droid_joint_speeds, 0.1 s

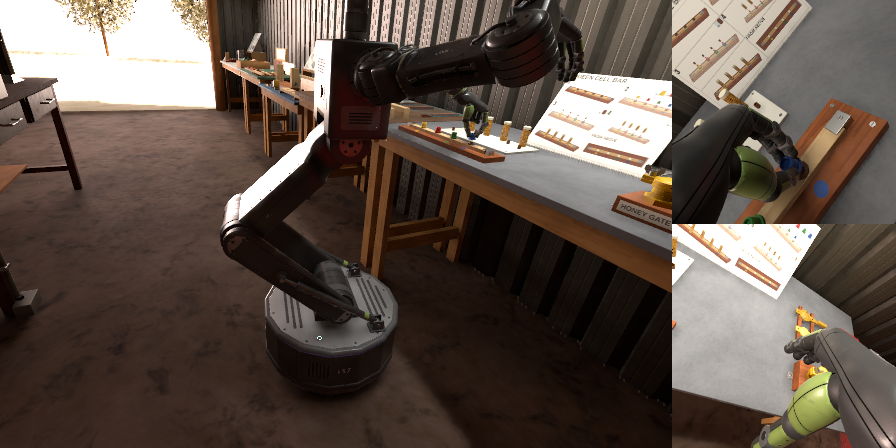R joints 118 66 -75 118 -90 97 -129, 408 -276 1094, 0 0 -100, 100 0 0, 96, tips 15 -12 123, 21 106 124, 4 106 125, -13 107 122, -28 104 102. L joints 95 31 -94 120 -129 79 -97, 464 32 888, 8 -2 -100, -98 19 -8, 9, tips 15 -35 124, 24 -58 125, 6 -61 125, -10 -42 59, -22 -41 53. Torso joints 311. Base. Camera -242 -1052 1132, 20 87 -45, 98 -20 5

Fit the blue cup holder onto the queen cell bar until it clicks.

[0.00, 0.00, 0.00, 0.00, 0.00, 0.00, 0.00, 0.00, 0.000, 0.000, 0.000, 0.000, 0.000, 0.000, 0.000, 0.000, 0.000, 0.000, 0.000, 0.000, 0.000, 0.000, 0.000, -0.06, 0.00, -0.05, -0.02, -0.08, -0.04, 0.01, 1.00, 0.000, 0.000, 0.000, 0.000, 0.000, 0.000, 0.000, 0.000, 0.000, 0.000, 0.000, 0.000, 0.000, 0.000, 0.000, 0.000, 0.000, 0.000, 0.00]
